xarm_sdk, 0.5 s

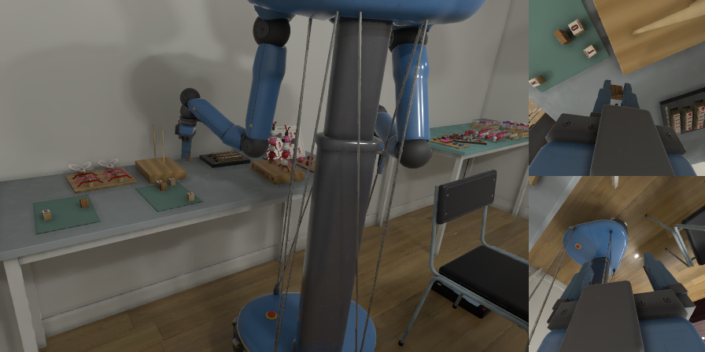R 219 -216 93, 0 0 -100, 0 -100 0, 94. L 291 508 114, 6 10 -99, 100 -7 5, 23. Base. Camera -1047 325 512, 94 -10 -34, -8 -100 6
right.set_servo_cartesian([219.3, -215.6, 92.8, -179.9, -0.1, 0.0])
right.set_gripper_position(850)
left.set_servo_cartesian([291.1, 508.1, 114.2, 177.0, -5.8, 86.2])
left.set_gripper_position(207)
base.move(0.0, 0.0, 0.0)

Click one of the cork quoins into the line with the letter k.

right.set_servo_cartesian([219.4, -215.5, 92.8, -179.9, -0.1, 0.0])
left.set_servo_cartesian([441.8, 435.0, 113.5, 176.1, -1.2, 107.9])
left.set_gripper_position(128)
base.move(0.0, -0.1, 0.0)
